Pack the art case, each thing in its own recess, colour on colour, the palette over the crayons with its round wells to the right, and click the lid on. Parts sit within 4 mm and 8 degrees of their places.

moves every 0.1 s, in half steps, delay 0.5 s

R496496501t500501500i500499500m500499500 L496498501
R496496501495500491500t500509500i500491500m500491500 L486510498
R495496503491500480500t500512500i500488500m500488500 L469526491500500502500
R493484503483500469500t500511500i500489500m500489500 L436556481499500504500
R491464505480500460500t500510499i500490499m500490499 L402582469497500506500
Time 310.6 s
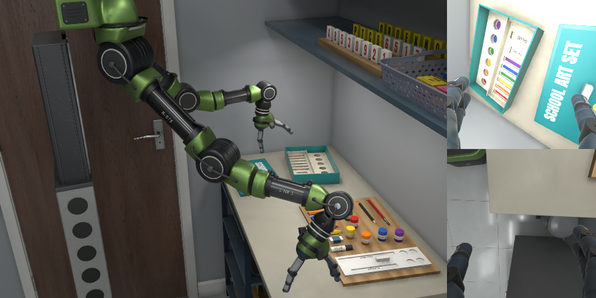C524 R548718508500600500595500531126t500425646i512574647m488574647e487641546 L545706726545588515417548472126t500575645i512426647m488426647e452643695

R489440504476500451500t500511500i500489500m500489500 L369602459497500508500
R487420502471500442500t500511500i500489500m500489500 L342614450497500508500
R479398492471496446500t500512500i500488500m500488500 L323614443496500510500
R469376478471492458500t500511500i500489500m500489500 L312608437496500510500
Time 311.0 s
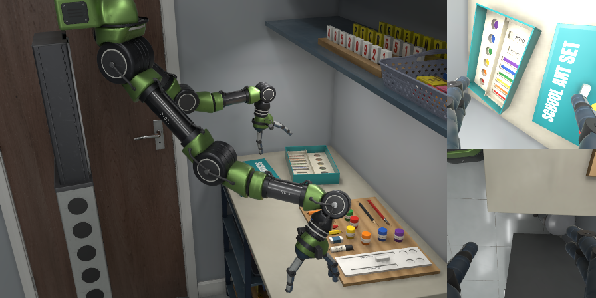C524 R548718508505600498595496531112t500435646i512564647m488564647e484644547 L543708725545588515416547472126t500575645i512426647m488426647e451644695

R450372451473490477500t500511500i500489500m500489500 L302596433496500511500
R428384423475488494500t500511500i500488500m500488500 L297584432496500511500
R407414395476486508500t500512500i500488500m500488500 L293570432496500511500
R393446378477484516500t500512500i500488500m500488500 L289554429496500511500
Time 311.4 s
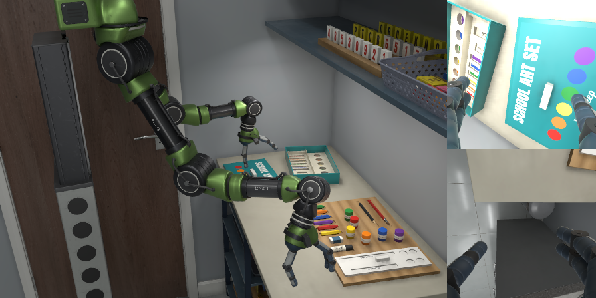C524 R548709508530594485591477533087t500447646i512551647m488551647e469655553 L524723719541590514415544472126t500575645i512426647m488426647e437655690

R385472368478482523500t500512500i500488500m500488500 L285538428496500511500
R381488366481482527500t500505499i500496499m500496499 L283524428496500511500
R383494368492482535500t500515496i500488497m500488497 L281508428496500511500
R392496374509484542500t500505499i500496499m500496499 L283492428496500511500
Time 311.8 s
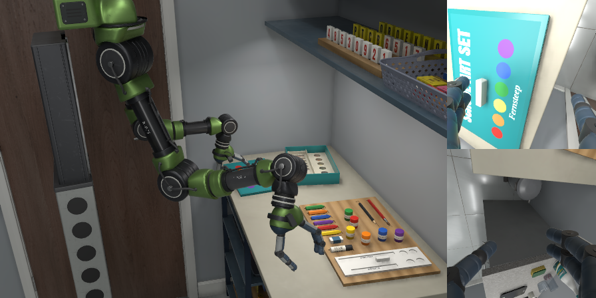C524 R541691501542587475586470542060t500461646i512538647m488538647e457661557 L494738709536592512412538471126t500575645i512426647m488426647e412665682

R406500386526486549500t500513496i500490498m500490498 L285476428496500511500
R422504399542488552500t500495502i500502502m500502502 L287460429496500511500
R439508420544492548500t500495502 L299446433496500511500
R455512444540494537500 L314436439496500511500
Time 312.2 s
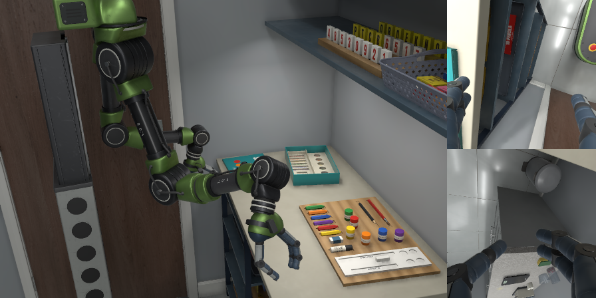C524 R524686481535588469584485552038t500472645i512527646m488527646e452663554 L462744698531594510410533470126t500575645i512426647m488426647e384667673

R469510466528498525500 L348438451496500510500
R482506485i500501500m500501500 L384448464497500508500
R492500497507500505500 L424464479
hold
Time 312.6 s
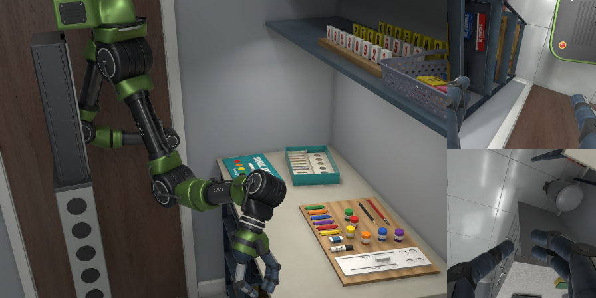C524 R509687464514598484581498558024t500480644i512521646m488521646e455659543 L429741688526596508409527470126t500575645i512426647m488426647e356660664

L482490497500500502500
R500500502
hold
L498500502
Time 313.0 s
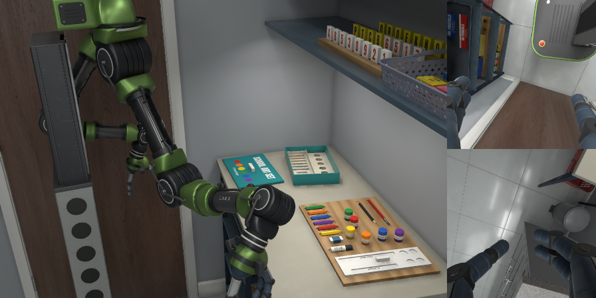C524 R504689458501600499581500559032t500475646i512524647m488524647e461652532 L406732680521598507407522469126t500575645i512426647m488426647e335647656

hold
hold
hold
hold
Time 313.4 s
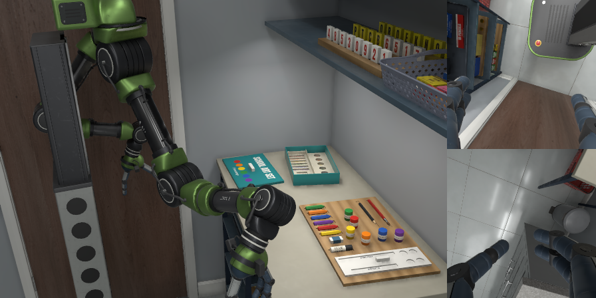C524 R504689458500600500581500559032t500475646i512524647m488524647e462651531 L403730679520598507407521469126t500575645i512426647m488426647e331643655

hold
R497498504 L497502504
hold
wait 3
B503502504
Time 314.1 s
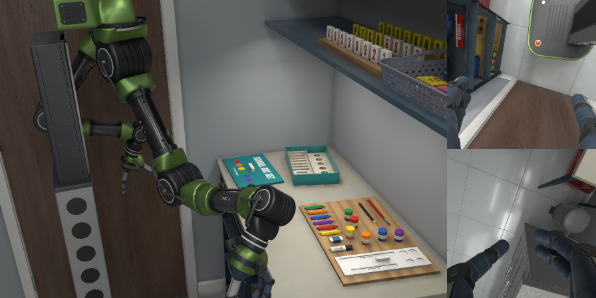C524 R504689458501600500581500559032t500475646i512524647m488524647e462651531 L403730679520598507407521469126t500575645i512426647m488426647e331643655

B510506514
B519512529
R504496509 B529518543
B537523556
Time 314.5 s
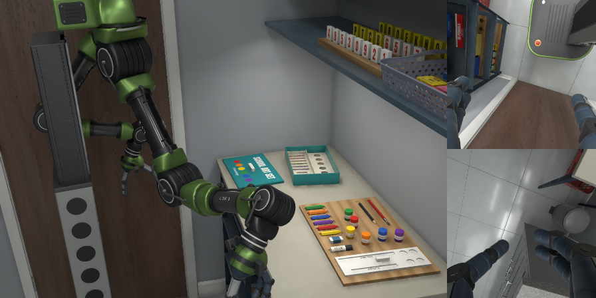C524 R504689458501600500581500559032t500475646i512524647m488524647e461652531 L402730679520598507407521469126t500575645i512426647m488426647e331643655

B544528566
B548532573
B550534577
B550534579
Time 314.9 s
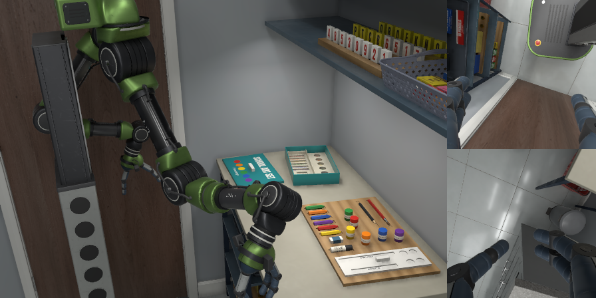C524 R512689465501600501578499562032t500475646i512524647m488524647e467652538 L402730682520598508408522466126t500575645i512426647m488426647e332643655

B549533577
R495496497500500500500 B546531572
B541527563
B535522553
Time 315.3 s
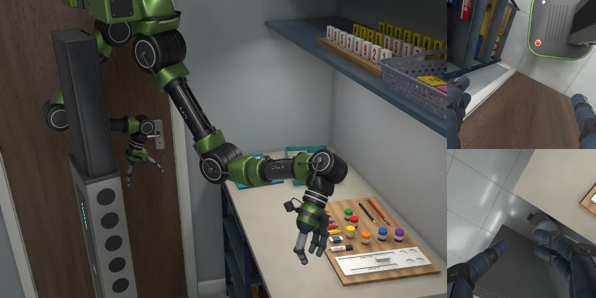C524 R550689507500600500566500575032t500475646i512524647m488524647e492652569 L403730700518598511416521450126t500575645i512426647m488426647e339643660

B527516540
B517511527
hold
hold
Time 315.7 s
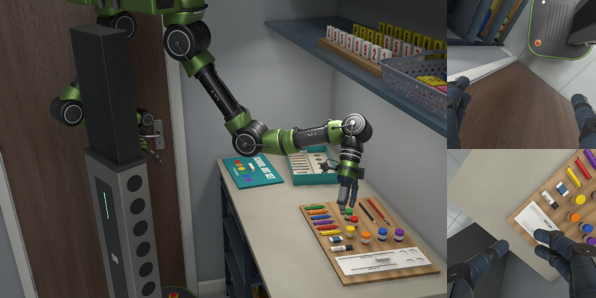C524 R584689564500600500548500588032t500475646i512524647m488524647e514652612 L399730721515598514429521433126t500575645i512426647m488426647e345643668

hold
hold
hold
hold
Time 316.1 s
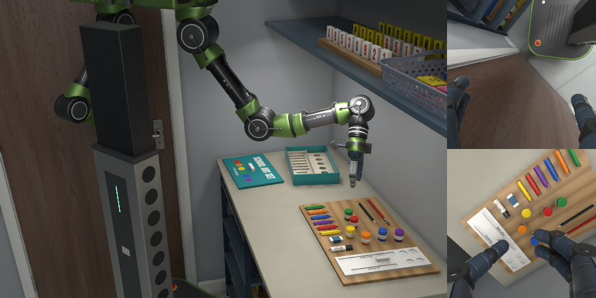C524 R598689600500600499537500593032t500475646i512524647m488524647e523651638 L395730733513598516438521425126t500575645i512426647m488426647e347643673

hold
L497500503
hold
hold
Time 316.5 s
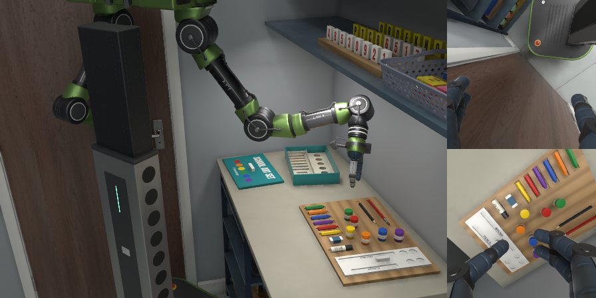C524 R597689599500600500537499593032t500475646i512524647m488524647e523651639 L394730731513598517438521425126t500575645i512426647m488426647e346643673

hold
hold
hold
hold
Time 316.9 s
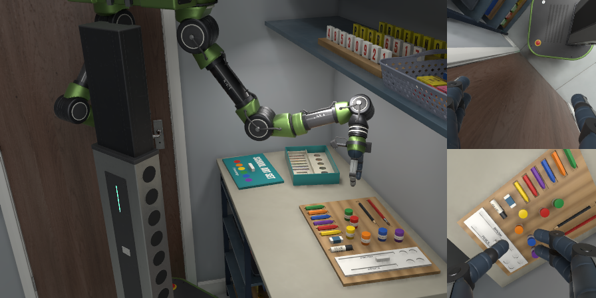C524 R598689601500600500537500593032t500475646i512524647m488524647e523651639 L394730732513598516438521424126t500575645i512426647m488426647e347643673

R499500501 L499504501
R497510500e501510499 L497512500e499512501
R497522500e501524499 L497524500e499524501
R497540500e500540500 L497540500e500540500
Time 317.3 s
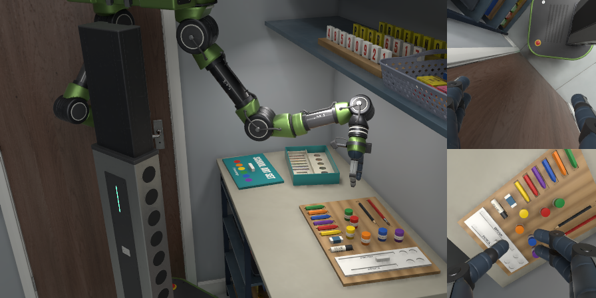C524 R598689600500600500537500593032t500475646i512524647m488524647e523651639 L394730732513598516438521425126t500575645i512426647m488426647e347643673

R497554500e500550500 L499554501e499552501
R499564501e500556500 L499566501e500558503
R499564501e500558500 L499566501e500560503
R499560501e500558500 L497564500e499560501
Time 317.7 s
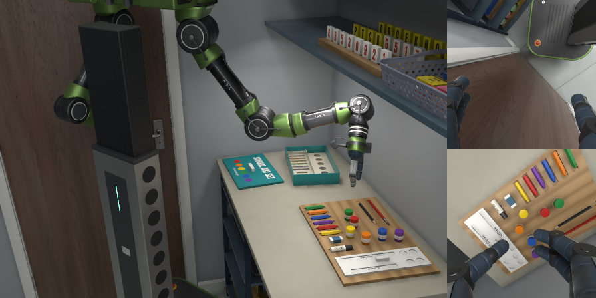C524 R598689600500600500537500593032t500475646i512524647m488524647e523651639 L394731732513598516438521425126t500575645i512426647m488426647e347643673

R497558500e500560500 L497560500e499560501
R497558500e500560500 L497560500e499560501
R497558500e500560500 L497560500e500560500
R497558500e500560500 L499560501e500560500
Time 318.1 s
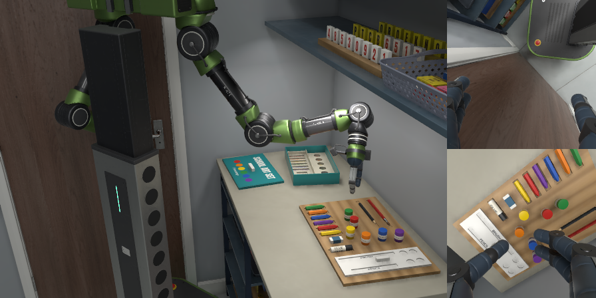C524 R598697600500600500537500593032t500475646i512524647m488524647e523658639 L394738732513598516438521425126t500575645i512426647m488426647e347650673

R499558501e500560500 L499560501e500560500
R499556501e500560500 L499558501e499560501
R499558501e500560500 L497560500e499560501
R497556500e500560500 L497560500e499560501
